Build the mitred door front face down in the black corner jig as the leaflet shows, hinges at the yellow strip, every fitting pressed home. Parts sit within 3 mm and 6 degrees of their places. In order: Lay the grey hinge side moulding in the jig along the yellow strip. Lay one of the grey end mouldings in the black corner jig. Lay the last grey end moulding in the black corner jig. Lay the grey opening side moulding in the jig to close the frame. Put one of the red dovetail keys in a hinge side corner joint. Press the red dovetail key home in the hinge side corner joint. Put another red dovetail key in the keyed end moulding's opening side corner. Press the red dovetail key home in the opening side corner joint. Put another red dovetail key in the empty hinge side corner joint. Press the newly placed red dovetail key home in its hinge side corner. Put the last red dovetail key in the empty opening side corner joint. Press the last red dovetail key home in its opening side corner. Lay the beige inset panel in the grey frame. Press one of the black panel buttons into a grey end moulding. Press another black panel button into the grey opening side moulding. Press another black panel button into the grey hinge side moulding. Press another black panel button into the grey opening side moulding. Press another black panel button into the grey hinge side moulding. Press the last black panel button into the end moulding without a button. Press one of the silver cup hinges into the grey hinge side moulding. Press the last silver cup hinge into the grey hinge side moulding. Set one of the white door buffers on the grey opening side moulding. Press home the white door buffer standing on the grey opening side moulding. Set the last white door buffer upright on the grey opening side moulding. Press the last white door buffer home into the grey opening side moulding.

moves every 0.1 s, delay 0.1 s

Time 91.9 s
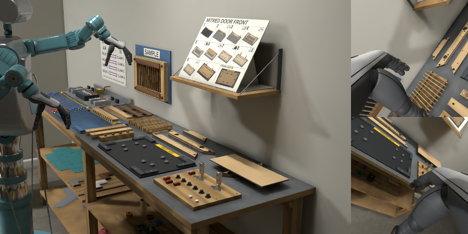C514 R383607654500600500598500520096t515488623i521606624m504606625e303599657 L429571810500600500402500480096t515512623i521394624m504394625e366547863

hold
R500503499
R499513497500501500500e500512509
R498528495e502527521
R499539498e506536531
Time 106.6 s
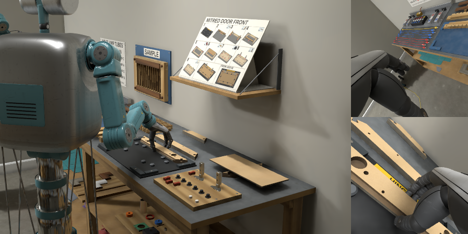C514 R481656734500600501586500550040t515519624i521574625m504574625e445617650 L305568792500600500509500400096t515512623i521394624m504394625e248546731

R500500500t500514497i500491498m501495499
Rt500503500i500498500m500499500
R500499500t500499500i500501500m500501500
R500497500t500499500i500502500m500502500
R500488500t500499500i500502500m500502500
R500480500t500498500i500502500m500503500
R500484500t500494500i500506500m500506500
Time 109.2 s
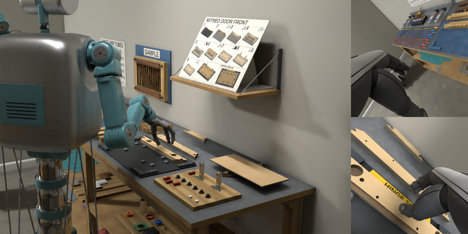C514 R481650734500600501586500550043t519543623i521599626m504604626e446617651 L305568792500600500509500400096t515512623i521394624m504394625e248546731

R519491526501500497500
R526490535502500496500
R531491542503500496500
R533494545503501495500
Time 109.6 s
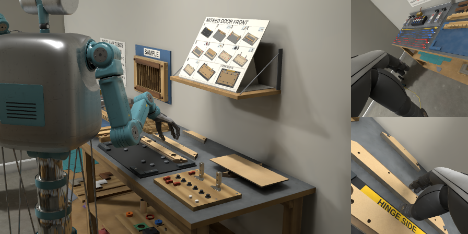C514 R489647744504600503586495550045t519543623i521602625m504604626e452618660 L305568792500600500509500400096t515512623i521394624m504394625e248546731

R534497546503501494500
R535499546503500494500
R535501546503500494500
R533503545503500495500e516487540
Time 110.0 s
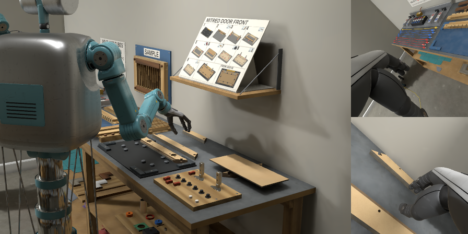C514 R503646764511599506586487549045t519543623i521602625m504604626e459616679 L305568792500600500509500400096t515512623i521394624m504394625e248546731

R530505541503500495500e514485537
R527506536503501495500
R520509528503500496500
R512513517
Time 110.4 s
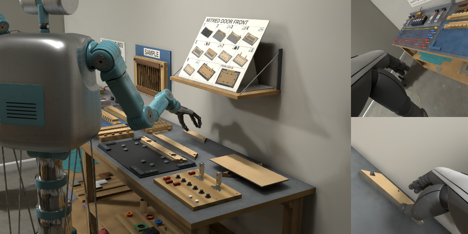C514 R516647781517598509586480548045t519543623i521602625m504604626e464610695 L305568792500600500509500400096t515512623i521394624m504394625e248545731

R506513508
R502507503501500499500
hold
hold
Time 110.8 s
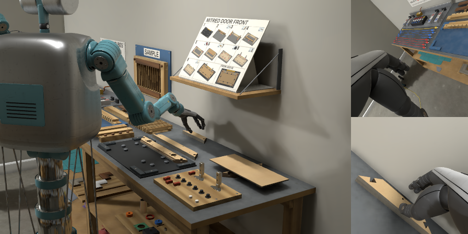C514 R520651786519597511585478548045t519543623i521602625m504604626e465607700 L305568792500600500509500400096t515512623i521394624m504394625e248545731

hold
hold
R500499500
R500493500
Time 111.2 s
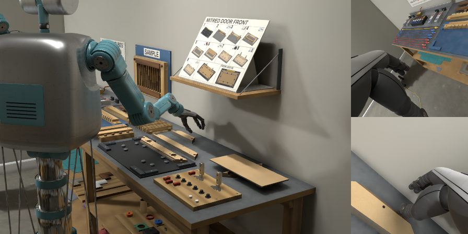C514 R520652786520597511585477548045t519543623i521602625m504604626e464608700 L305568792500600500509500400096t515512623i521394624m504394625e248545731

R500487500
R501490500
hold
hold
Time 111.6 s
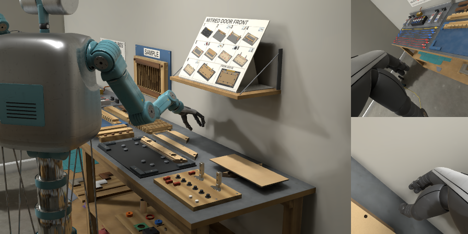C514 R520648786520597511585477548045t519543623i521602625m504604626e465607700 L305568792500600500509500400096t515512623i521394624m504394625e248545731

hold
Rt496465501i500485500m500484500
Rt497460502i500491500m500489500
Rt497457501i501502499m500497500
Rt499475500i501512499m500511500
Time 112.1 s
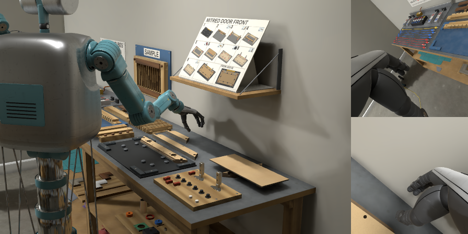C514 R520648786520597511585477548057t516520625i521591626m504593626e465607700 L305568792500600500509500400096t515512623i521394624m504394625e248545731

Rt500485499i500510499m500513500
Rt500489497i500504499
Rt500492498i500503499
hold
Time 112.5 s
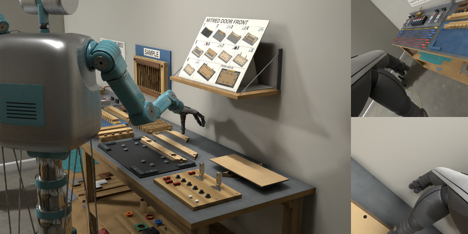C514 R520648786520597511585477548095t515493625i521602625m504605626e465607700 L305568792500600500509500400096t515512623i521394624m504394625e248545731

hold
R496500502498500503500t500508501i500497500m500497499
R493500504497500505500t500514501i500490501m500491499
R492500505496500506500t500515501i500488501m500489500
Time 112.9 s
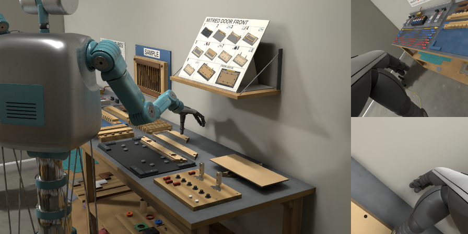C514 R519648786518598510585479548096t515489623i521605625m504606626e465607700 L305568792500600500509500400096t515512623i521394624m504394625e248545731

R491500505496499506500t500513500i500488500m500487500
R491499505496499507500t500506500i500489500m500487500
R492500505497500507500t500506500i500496500m500490500
R494502504498500505500t500503500i500496500m500495500
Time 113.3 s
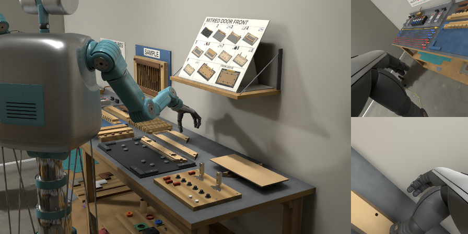C514 R515648788509599505586489550069t515506624i521589625m504591625e465605704 L305568792500600500509500400096t515512623i521394624m504394625e248545731

R495504503498500503500t500505500m500501500
R496505502498500503500t500510500i500494500m500499500
R496504502498499503500t500501500i500499500
R497504502499499503500t500498500
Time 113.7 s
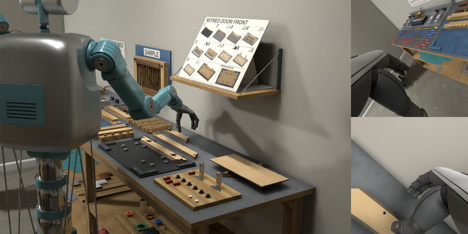C514 R513649789503600502587496550060t515511624i521585625m504587625e464603707 L305568792500600500509500400096t515512623i521394624m504394625e248545731

R497504502499500502500
R498503501t500497500
hold
hold
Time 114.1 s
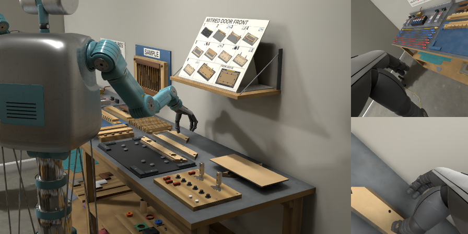C514 R511651790500600500587500550060t515510624i521585625m504585625e464603709 L305568792500600500509500400096t515512623i521394624m504394625e248545731

R492494501
R484489501
R482497501
R486508500
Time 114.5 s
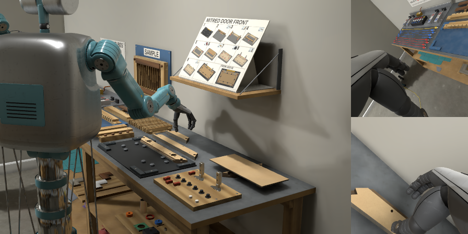C514 R508649790500600500587499550061t515509624i521585625m504585625e463604708 L305568792500600500509500400096t515512623i521394624m504394625e248545731

R492509500
hold
hold
hold
